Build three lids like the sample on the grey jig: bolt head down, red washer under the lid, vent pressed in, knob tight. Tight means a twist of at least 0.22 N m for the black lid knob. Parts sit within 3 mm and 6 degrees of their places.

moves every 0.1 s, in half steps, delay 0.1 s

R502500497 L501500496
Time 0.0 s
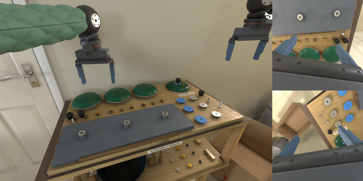C528 R615544393501600500400501504110e734507346 L459555368500600500400500503110e410509251

L502498497
hold
L502498497
L501498496
L499498494500498500500
L497498493501498498500
L497500493
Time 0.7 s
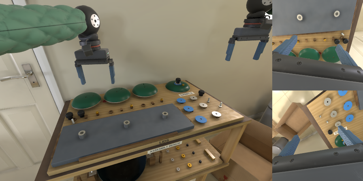C528 R616544393501600500400501504110e734507346 L458555368500600500400500503110e410510250

L498500492501498498500
L498502492
L497500493501498498500
L496500492501498498500
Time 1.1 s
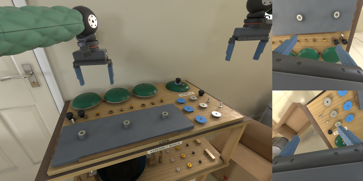C528 R616544393501600500400501504110e734507346 L457555367502600500400502501110e409512248

L495502489501496498500
L495502489501496498500e489526512
L495502489502496497500e488530514
L495504489e488530514
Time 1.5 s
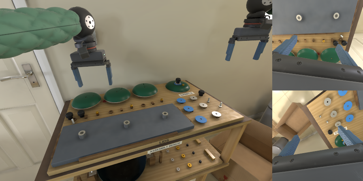C528 R616544393501600500400501504110e734507346 L456556366503600501400503499110e408515246

L495504489501498498500e491526513
L497504491501496496500e490530515
L497504491501496496500e488534514
L495504489502496497500e487536515
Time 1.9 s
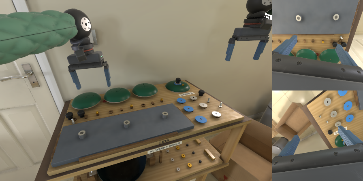C528 R616544393501600500400501504110e734507346 L455557364506600502400506496110e407518244

L495506489502496497500e487538515
L497504491501496496500e488538518
L498506492501498496500e486542517
L500508493501498496500e485546519
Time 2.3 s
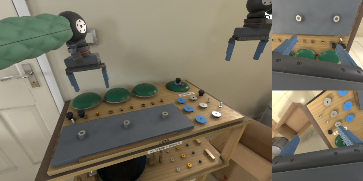C528 R616545393501600500400501504110e734507346 L453559362509600503401509494110e406523242

L500508493502496497500e486544517
L503508492502496497500e486548520
L503506492501498496500e485550521
L505508493502498494500e487548523
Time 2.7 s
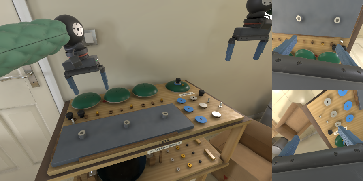C528 R616544393501600500400501504110e734507346 L453561361512599504401513492110e404529241

L505508496502498494500e487548523
L507508497501498496500e486550524
L507508497501498496500e488548528
L508508498501498496500e489544527
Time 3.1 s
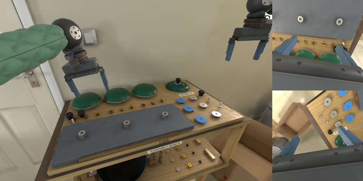C528 R616544393501600500400501504110e734507346 L454563361516599506402517490110e403535241

L511508498501500496500e490546529
L513506499501500496500e489550534
L513506502501500496500e490544532
L515506503502500494500e493538532
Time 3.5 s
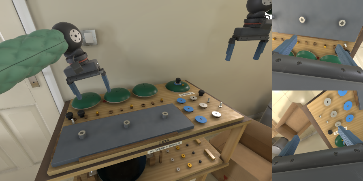C528 R616544393501600500400501504110e734507346 L455565362519598506402520490110e402542243

L517506504e493536532
L518504505502500497500e493538534
L520502506502500497500e493536534
L520502506501500496500e493536534
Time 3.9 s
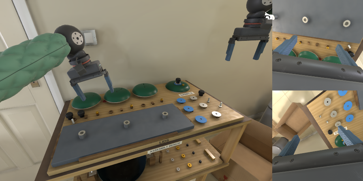C528 R616544393501600500400501504110e734507346 L459567363522597507403523490110e401548246

L521500505e496530538
L523502506501502498500e497524539
L524500507501502498500e497522537
L526496508501502498500e497520539
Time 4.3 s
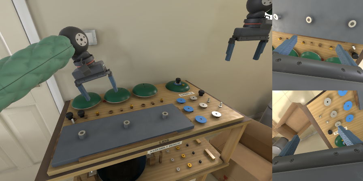C528 R616544393501600500400501504110e734507346 L463567365524597507404525491110e400553251

L526496508501502498500e498520542
L526498508501502498500e498516538
L526498508499504497500e497514539
L527498506498504499500e501510542
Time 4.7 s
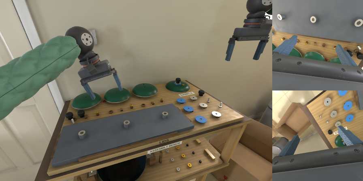C528 R616544393501600500400501504110e734507346 L468567367526596507404526493110e400556257

L525498505e500508539
L525498505499502502500e500506539
L525496505499502502500
L528496505499504502500
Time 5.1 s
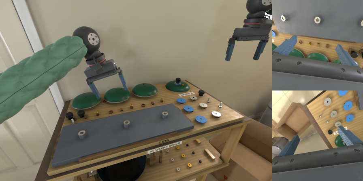C528 R616544393501600500400501504110e734507346 L473567369525597506403526494110e400557263

L527496504497504501500
L525494505496502502500
L524494504498502503500e506496538
L524492504e505496532
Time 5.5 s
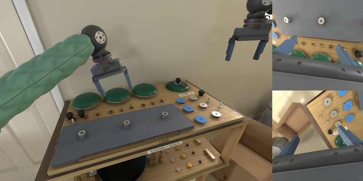C528 R616544393501600500400501504110e734507346 L478566370524597503403524496110e401557269

Re474502521 L522492503501502503500e504488527
L522492500499502504500e506490531
L523488501498502506500e508484534
L528484502498502506500e508476534
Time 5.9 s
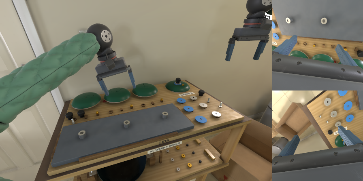C528 R616544393501600500400501504110e734507346 L481566371523597503403523497110e401555273

L528484502497502508500e507474536
L525484503497502508500e506472531
L520486499500502507500
L514488497499500504500
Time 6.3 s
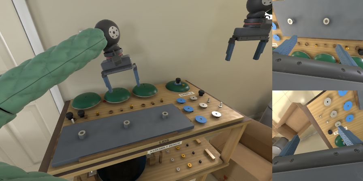C528 R616545393501600500400501504110e734507346 L485563371517598501402517498110e402550277

L514490497499500504500e505484518
L513490499498500506500e505478518
L513488499500500507500e505480518
L511488498e506482516
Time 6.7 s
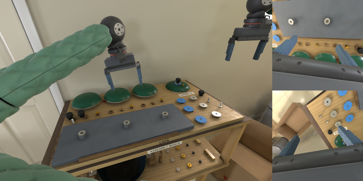C528 R615544393501600500400501504110e734507346 L487562371514599500401514497110e403546280

L512488496499500504500e504482512
L509488497499498504500e505482513
L508488496500498507500e504484512
L507490497e505486513
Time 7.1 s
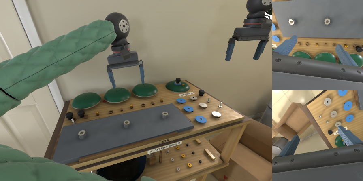C528 R616544393501600500400501504110e734507346 L489559371511599500401511497110e404542281

L508490496499500504500e505482511
L505490496499500504500e506480509
L505488496501498506500
L503490495501498506500
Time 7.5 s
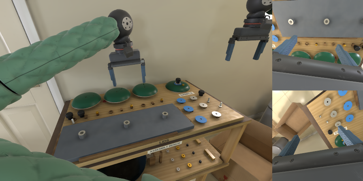C528 R616545393501600500400501504110e734507346 L490558371506600500400506496110e405538282

L503490495499498504500e503488507
L503490495499500504500e504486508
L505492496499500504500e504484508
L505494496e503490507
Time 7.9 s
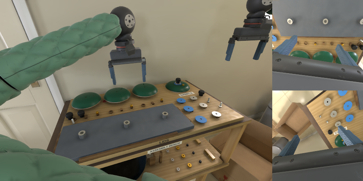C528 R616544393501600500400501504110e734507346 L490556370503600500400503495110e406535282

L503492495501498503500e502492504
L502494494501498503500e502494504
L502494497
L502494497
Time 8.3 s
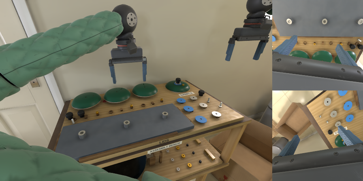C528 R616544393501600500400501504110e734507346 L490555370501600500400501495110e406533282

L502496497501498503500
L502496497
hold
hold
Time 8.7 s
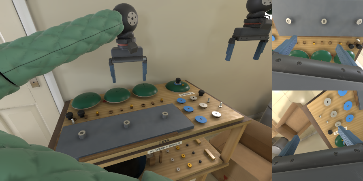C528 R616544393501600500400501504110e734507346 L490555370500600500400500494110e406533282

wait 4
L505496496
L506494495
hold
hold
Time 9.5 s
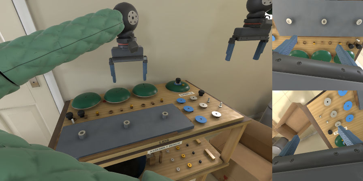C528 R616544393501600500400501504110e734507346 L490554370500600500400500494110e406533282

hold
R504500498 L506498499
R511500498 L511498502e507488512 B500501502
R518498498500502500500 L517498504500502500500 B499503504
R524498497 L521498505 B499505505
R527498496500502500500 L526500508500504500500 B499506506
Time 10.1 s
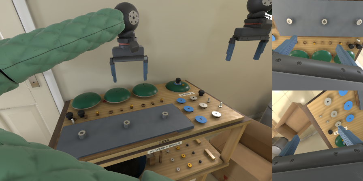C528 R616544393501600500400501504110e734507346 L491554370500600500400500494110e405530282

R534500497500504500500 L533498513 B499507508
R544500499 L542498517500504500500 B499509511
R551500496500504500500 L546498517500504500500 B498510512
R554498496500506500500e517512492 L550498519500506500500e523462545 B498512513
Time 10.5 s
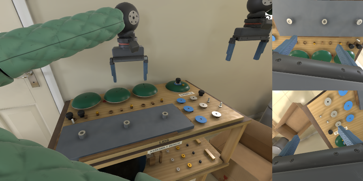C528 R616545393501600500400501503110e734510346 L491554370500600500400500494110e404523282

R557498495502506501500e520510489 L554496520500506500500e526460547 B498513514
R563498497502506501500e523514487 L559496521500506500500e528458551 B498513516
R570502497500508500500e525518485 L565500525500506500500e531460557 B497514517
R573500496500508500500e526518484 L568498527500508500500e533462561 B497515517
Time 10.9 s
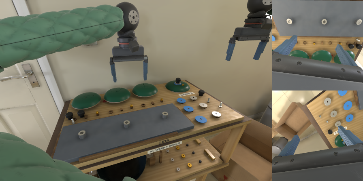C528 R616544393500600500400500503110e733512344 L490554370500600499400500494110e402513282

R575498496500508500500e530520481 L570498529500508500500e535464565 B497516518
R577498494500506500500e530520481 L570498529501508498500e538464565 B497517519
R577498494500506500500e529520479 L572500530501508498500 B497517520
R581500495500508500500e530520477 L575498529502508501500 B497518520
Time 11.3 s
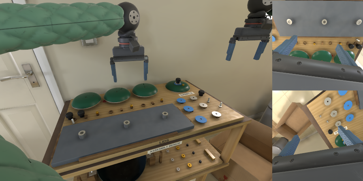C528 R616545393500600500400500503110e731517341 L491554370500600499400500494110e400504282

R580498496500508500500 L575498529502508501500 B497517520
R583498496500508500500 L578498531500508500500 B497517520
R580500496500508500500 L575500529501508498500 B497517520
R579500498500508500500e525518478 L573500528501508498500e543480568 B497517519
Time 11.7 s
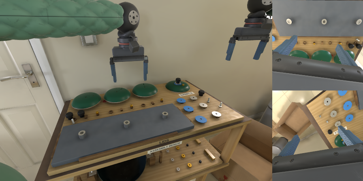C528 R616544393500600500400500503110e728523339 L491554370500600500400500494110e399496283

R575500496501508498500e523514477 L570498529500508500500e545478565 B496516518
R574498495501508498500e522516479 L567498529500506500500e544482567 B496516518
R571500495500506500500e520520482 L567498526500506500500e538490565 B497515518
R564500498500506500500e517516485 L561498525501506498500e536494561 B497514516
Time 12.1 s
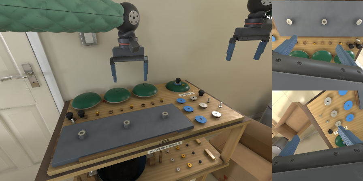C528 R616544393500600501400500503110e725527336 L491554369500600500400500494110e399490283

R562502498498506499500e517516485 L557500527500506500500e535496558 B497514515
R557500498498506499500e513514487 L552500523500506500500e533498554 B498513514
R553498497500506500500 L550498519500506500500e531498550 B498512513
R547498498 L544500518501504498500e527500545 B498510512
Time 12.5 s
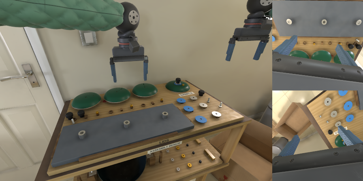C528 R616545393500600500400500504110e721531334 L490554370500600500400500494110e399487284

R540498498500504500500 L537500513500504500500 B498508510
R536498498500504500500 L533498513500504500500 B498507509
R528500498 L527498511 B499506507
R523500499500502500500 L522498507 B499505505
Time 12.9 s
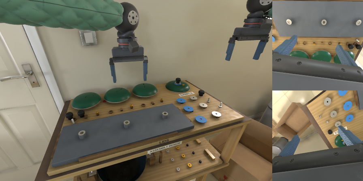C528 R615544393500600500400500503110e719534333 L490554369500600500400500493110e399486283

R516500499 L514498505500502500500 B499504503
R510500500 L509498501
R504498498
hold
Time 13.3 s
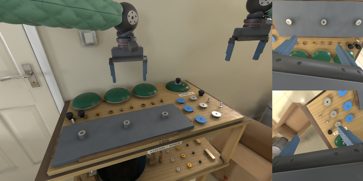C528 R615544393500600500400500503110e718534333 L490554369500600500400500494110e399486283

hold
hold
R502502497500500500460
R501518498500500500460
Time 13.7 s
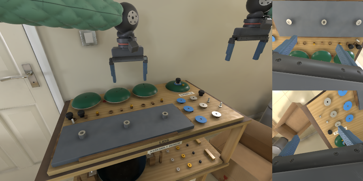C528 R615545393500600500400500503100e718534333 L490554369500600500400500494110e399486283

R502538501500500500460
R501558503500500500460
R499574504502500501460
R498588503502500501476
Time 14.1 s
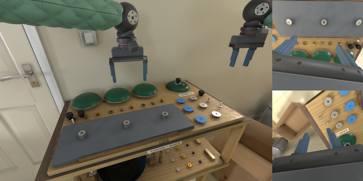C528 R615558394500600500400500503026e720539332 L490554369500600499400500494110e399486283

R498596503e502524504
R497598505e497518508
R497598505
R497600505
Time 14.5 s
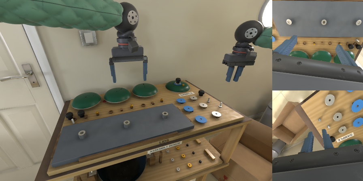C528 R614576395501600500400501503026e721544331 L490554369500600500400500494110e399486283

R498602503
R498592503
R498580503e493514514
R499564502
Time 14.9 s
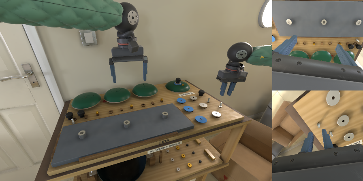C528 R613598396500600500400500503026e722549331 L490554369500600499400500494110e399486283

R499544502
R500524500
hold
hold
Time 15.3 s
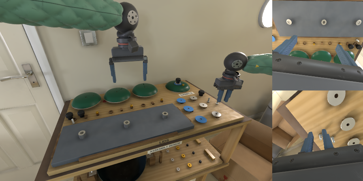C528 R612602396500600500400500503026e722550331 L490554369500600500400500494110e399486283

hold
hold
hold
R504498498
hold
